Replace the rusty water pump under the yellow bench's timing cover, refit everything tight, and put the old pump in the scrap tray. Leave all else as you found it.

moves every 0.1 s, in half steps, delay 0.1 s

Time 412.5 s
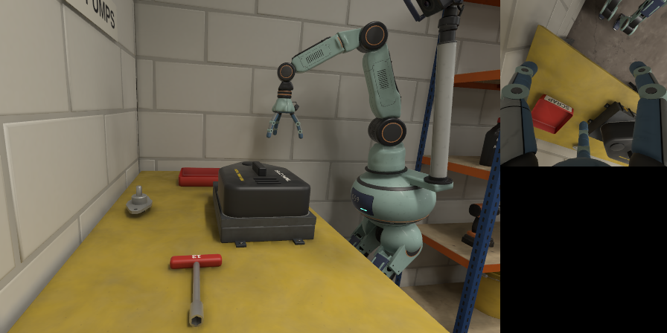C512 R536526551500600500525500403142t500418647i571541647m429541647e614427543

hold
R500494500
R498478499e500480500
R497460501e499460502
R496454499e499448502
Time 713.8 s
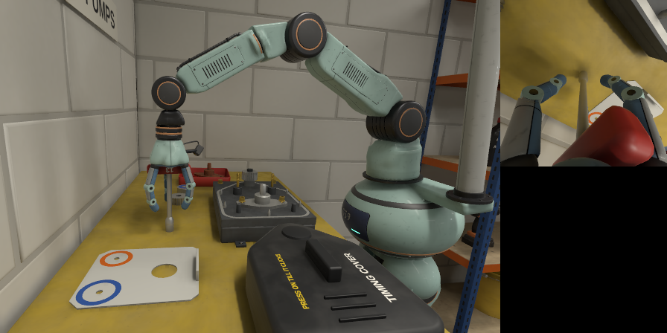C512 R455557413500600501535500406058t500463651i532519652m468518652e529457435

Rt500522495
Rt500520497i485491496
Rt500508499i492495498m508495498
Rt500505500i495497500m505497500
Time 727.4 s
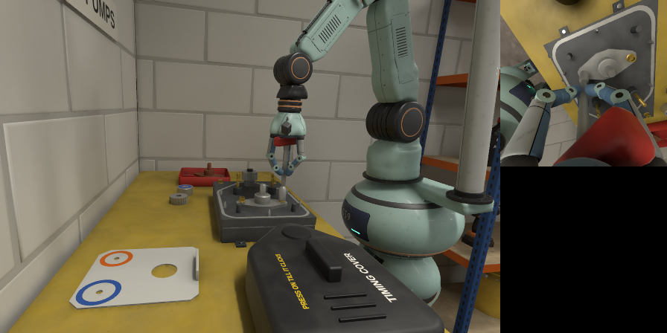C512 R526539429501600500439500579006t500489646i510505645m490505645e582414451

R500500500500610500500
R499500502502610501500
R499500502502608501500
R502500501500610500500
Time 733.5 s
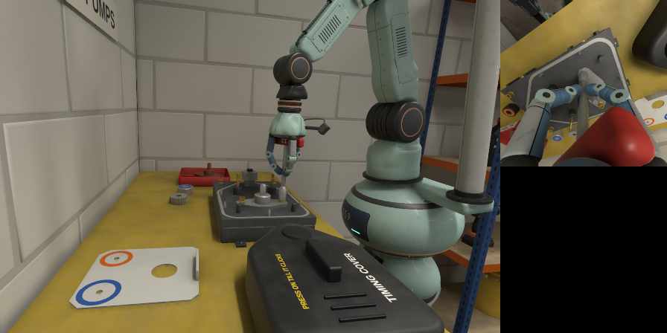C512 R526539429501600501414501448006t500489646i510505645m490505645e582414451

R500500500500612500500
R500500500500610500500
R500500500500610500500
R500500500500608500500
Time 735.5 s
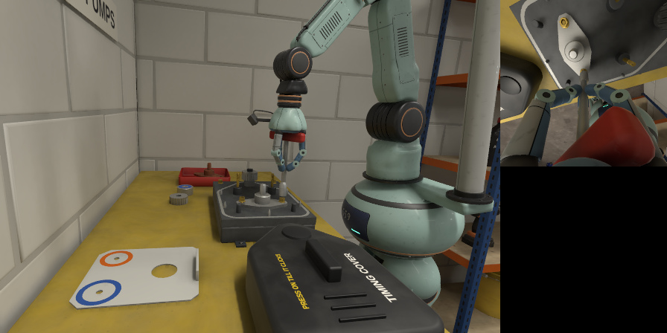C512 R525536429501600500548499588006t500489646i510505645m490505645e584413451

R500500500500388500500
R500498500500386500500
R500498500500386500500
R502500501498386499500
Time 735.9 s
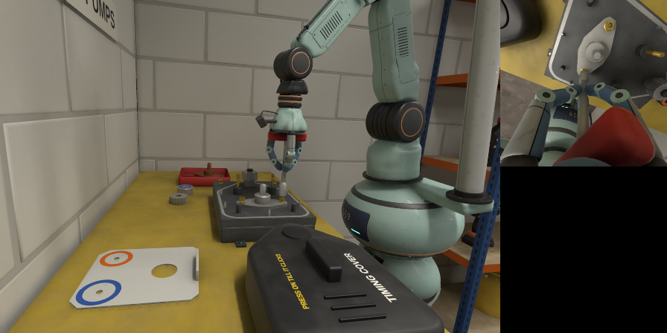C512 R525536429500600501477499597006t500489646i510505645m490505645e584413451

R500500500498388499500
R500500500500386500500
R500498500500386500500
R500498500500388500500
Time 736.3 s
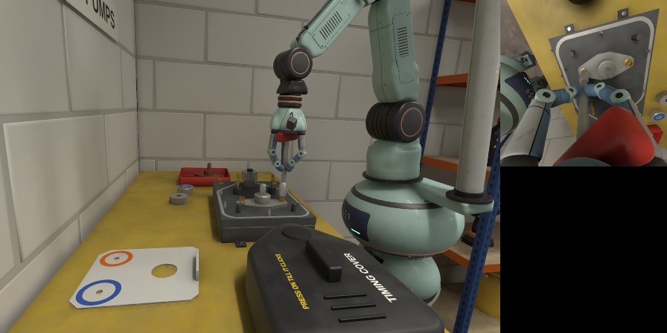C512 R526536429501600500406500535006t500489646i510505645m490505645e584413451

R499498502500386500500
R500500500500386500500
R498500499500386500500
R500498500500386500500
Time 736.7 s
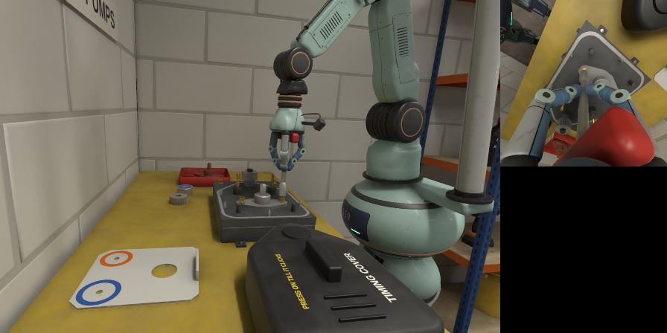C512 R525536429500600500412501452006t500489646i510505645m490505645e584413451

R500498500500386500500
R500500500500386500500
R500500500500386500500
R500498500500386500500
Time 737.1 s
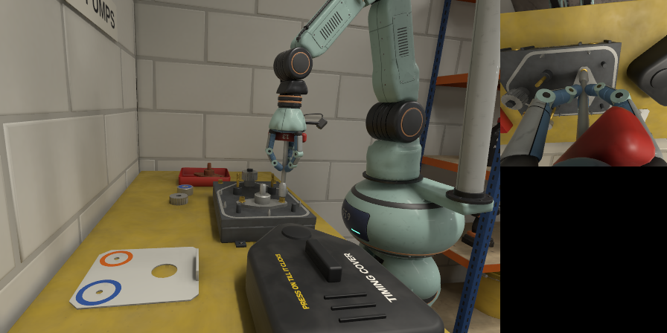C512 R525536429500600500480500402006t500489646i510505645m490505645e584413451

R500498500500388500500
R500498500500386500500
R500500500500388500500
R500500500500386500500
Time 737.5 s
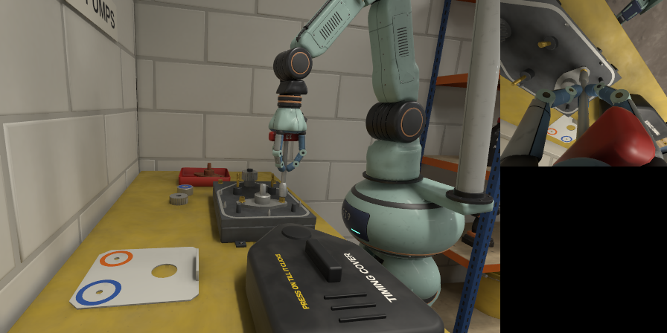C512 R525536429501600500562500421006t500489646i510505645m490505645e584413451

R501498498500394500500
R501498498500434500500
R500498500500478500500
hold
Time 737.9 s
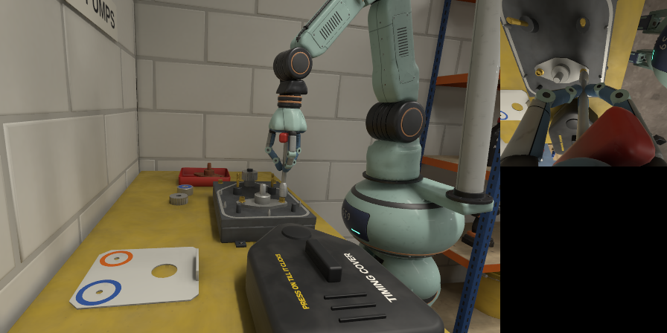C512 R525536429501600500596499471006t500489646i510505645m490505645e583413451

hold
R498502499
R498504499
R497504501
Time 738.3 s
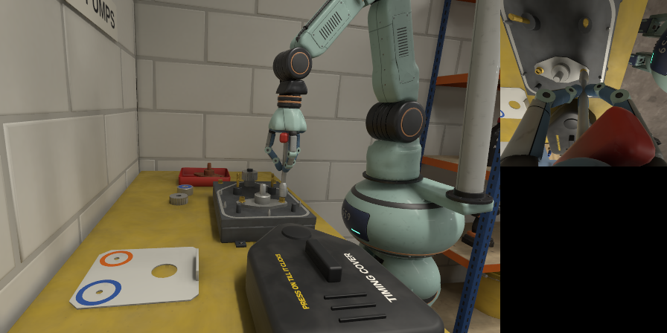C512 R525536429501600500596499471006t500489646i510505645m490505645e583413451

R499502502
R500504500
R501506498
R500508500
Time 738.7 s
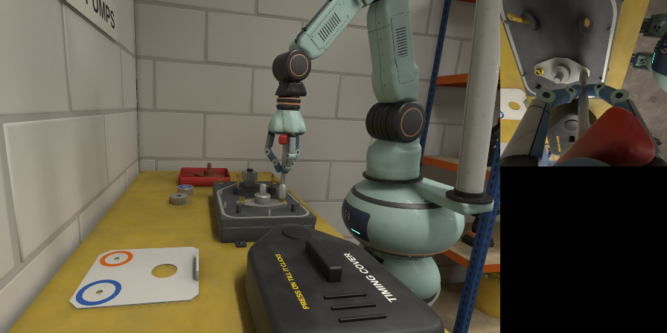C512 R525538429501600500596499471006t500489646i510505645m490505645e582414451

R500506500
R500504500
hold
hold
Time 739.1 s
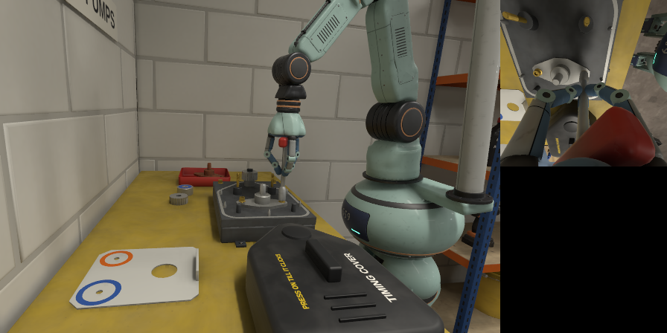C512 R525539429501600500596499471006t500489646i510505645m490505645e581414450

R500498500
R500498500499506502500
R500500500499546502500
R500500500500588500500
